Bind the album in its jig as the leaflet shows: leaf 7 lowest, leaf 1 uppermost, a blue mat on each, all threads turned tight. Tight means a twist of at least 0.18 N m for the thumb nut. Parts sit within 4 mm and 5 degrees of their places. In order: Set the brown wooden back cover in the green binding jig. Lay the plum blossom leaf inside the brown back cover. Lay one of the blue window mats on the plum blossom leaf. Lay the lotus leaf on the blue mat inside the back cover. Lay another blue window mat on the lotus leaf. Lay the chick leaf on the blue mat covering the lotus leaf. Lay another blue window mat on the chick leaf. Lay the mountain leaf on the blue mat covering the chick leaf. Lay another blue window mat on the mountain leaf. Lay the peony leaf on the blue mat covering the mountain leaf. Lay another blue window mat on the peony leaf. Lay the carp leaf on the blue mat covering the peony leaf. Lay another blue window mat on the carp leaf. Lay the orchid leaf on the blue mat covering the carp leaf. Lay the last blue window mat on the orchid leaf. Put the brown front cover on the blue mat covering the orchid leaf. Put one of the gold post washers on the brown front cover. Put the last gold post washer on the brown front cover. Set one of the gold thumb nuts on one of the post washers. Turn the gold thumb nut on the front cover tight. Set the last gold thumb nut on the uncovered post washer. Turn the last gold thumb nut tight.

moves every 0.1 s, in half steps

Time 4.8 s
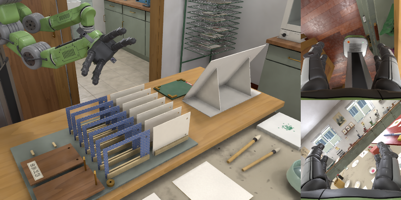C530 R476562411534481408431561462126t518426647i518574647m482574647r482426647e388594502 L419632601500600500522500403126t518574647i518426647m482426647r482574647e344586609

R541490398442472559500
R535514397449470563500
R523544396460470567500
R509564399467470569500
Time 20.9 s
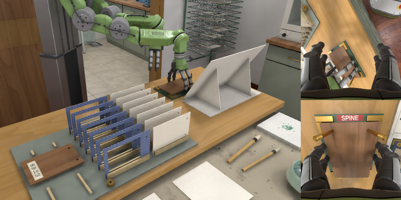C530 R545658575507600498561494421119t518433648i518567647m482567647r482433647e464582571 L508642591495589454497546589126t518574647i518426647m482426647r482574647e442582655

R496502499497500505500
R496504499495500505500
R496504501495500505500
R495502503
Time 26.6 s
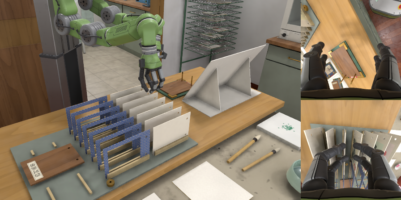C530 R505624490509599490568486428013t518482645i518511645m482511645r482489645e439581540 L508642591495589454497546589126t518574647i518426647m482426647r482574647e442582655

R499498502t500507499i500493498m500493498r500507498
Rt500498502i500507503m500507503r500493503
R499498504t500499501
Ri500507502
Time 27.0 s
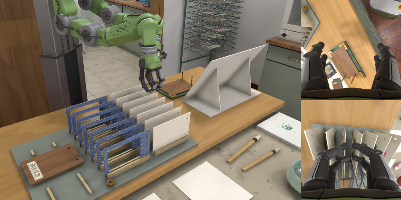C530 R505624491509599490568486428011t518485646i518512646m482512646r482488646e439581540 L508642591495589454497546589126t518574647i518426647m482426647r482574647e442582655

hold
Rm500501500
R498492500r500499500 L499494502
R498480500e502482500 L499480502e502488500
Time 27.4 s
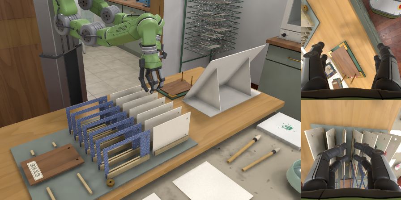C530 R505624491509599490568486428014t518485646i518515647m482515647r482486647e439581540 L508641591495589454497546589126t518574647i518426647m482426647r482574647e442582655

R499468502e500470500 L499468502e502474500
R497464503e500464500 L498466500e502466500
R497476503e500476500 L498476500e502476500
hold
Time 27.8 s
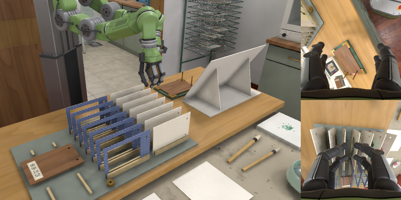C530 R505618491509599490568486428015t518485646i518515647m482515647r482485647e438575540 L508635591495589454497546589126t518574647i518426647m482426647r482574647e442576655

L499498502
L499500502
hold
hold
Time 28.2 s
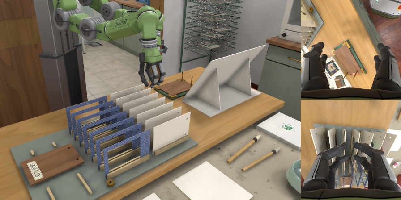C530 R505618491509599490568486428015t518485646i518515647m482515647r482485647e439575540 L508635591495589454497546589126t518574647i518426647m482426647r482574647e442576655

B498499496
B492494483
B484490468
B481488462
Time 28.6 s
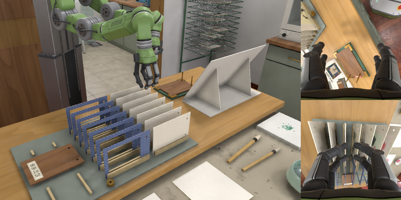C530 R497618486508599489565486425015t518485646i518515647m482515647r482485647e431575538 L505636586492588454500546589126t518574647i518426647m482426647r482574647e440576652

B484490470
B493495486
hold
hold
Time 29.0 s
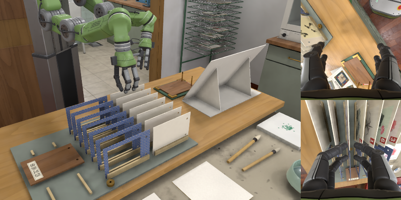C530 R481617477509599489560486422015t518485646i518515647m482515647r482485647e422575535 L494634577491589455506545589126t518574647i518426647m482426647r482574647e438576648

hold
hold
hold
hold
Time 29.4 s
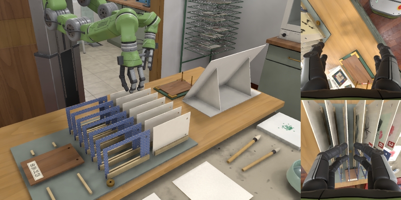C530 R486618479508599489561486422015t518485646i518515647m482515647r482485647e423575535 L498636579490589455505546589126t518574647i518426647m482426647r482574647e438576649

hold
hold
hold
hold
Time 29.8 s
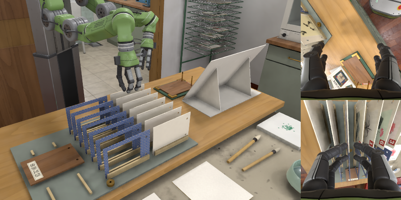C530 R484618478508599489561486422015t518485646i518515647m482515647r482485647e423575535 L496635578491589455506546589126t518574647i518426647m482426647r482574647e438576648

hold
hold
hold
hold
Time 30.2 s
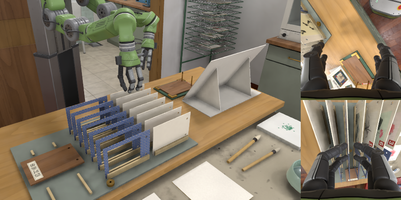C530 R484618479508599489561486422015t518485646i518515647m482515647r482485647e423575535 L497635578491589455505546589126t518574647i518426647m482426647r482574647e438576648

R496500501 L499498502500500498500
R499514502e502498500 L506496507496498493500e491512506
R499530502e499496502 L515494513490494486500e479524515
R497548505 L528488522484486475500
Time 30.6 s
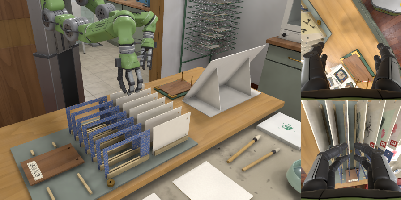C530 R484621479508599489561487422015t518485646i518515647m482515647r482485647e422575535 L499635579496588452506548587126t518574647i518426647m482426647r482574647e435579650

R497556503500502498500 L538484530477480462500
R497552503 L546480536472478453500
R497538503t500502500i500497500m500497500r500504500 L548478538471478449500
R499524502t500505500i500495500m500495500r500506500 L550480536472476451500
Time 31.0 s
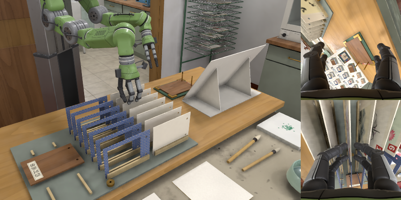C530 R484631479508599489560486421014t518485646i518515647m482514647r482486647e421579536 L509630585528574439511561579126t518574647i518426647m482426647r482574647e422584658

R499514502i500495500m500494500 L547482532473478455500
R500504500t500505500i500495500m500494500r500506500 L537486526480482466500
Rt500505500i500495500m500494500r500506500 L523492519486488477500
Rt500505500i500495500m500495500 L511496510
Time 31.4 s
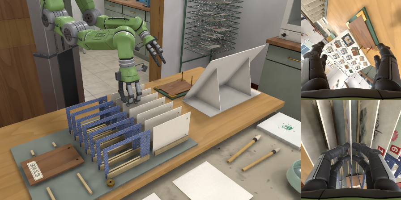C530 R484633479508599489560486421002t518492647i518509647m482508647r482492648e421579536 L517627591552555435517568571126t518574647i518426647m482426647r482574647e413588661

Rt500501500i500498499m500497499r500503499
R499494502t500506497i500489495m500488494r500512494 L498500500500498498500
R501488504t500512493i500481489m500479488r500521488
R506472509502500500500t500516491i500476486m500474485r500526485 L498500500500500500500
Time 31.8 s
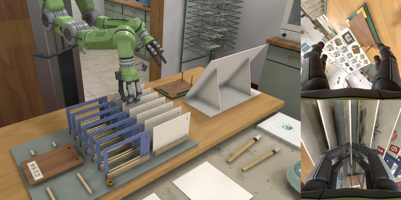C530 R484633479508599489560486421000t518493646i518507646m482507647r482493647e421579536 L518627591554553435518568571126t518574647i518426647m482426647r482574647e412588661

R518460516506500499500
R544456537511500495500
R567462556519500493500
R580470569523500493500
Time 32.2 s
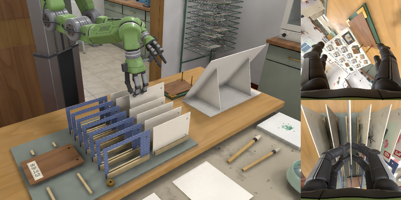C530 R492625486511599497560491420000t518494646i518507646m482507647r482494647e426573535 L518627591554553435518568571126t518574647i518426647m482426647r482574647e413588661

R585480574527500492500
R584488577527500492500
R576492579526502490500
R557500585527502492500
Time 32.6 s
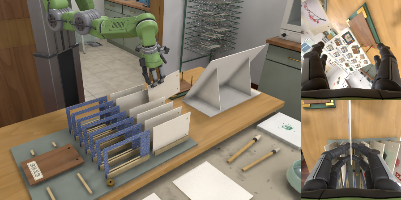C530 R510622502516598515559503419000t518494646i518507646m482507647r482494647e435567534 L518627591554553435518568571126t518574647i518426647m482426647r482574647e413588661

R538504592527502494500
R513508600528504495500
R492512607530504497500
R478518614531504499500
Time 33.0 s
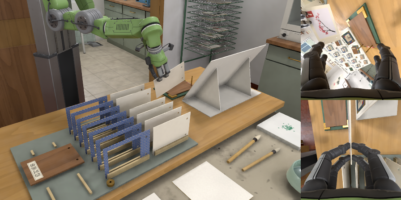C530 R514624523519592534557517420000t518494646i518507646m482507647r482494647e434567539 L518627591554553435518569571126t518574647i518426647m482426647r482574647e412588661

R470516618531504501500
R466518623533504500500
R464520626535504500500
R464520624533504500500
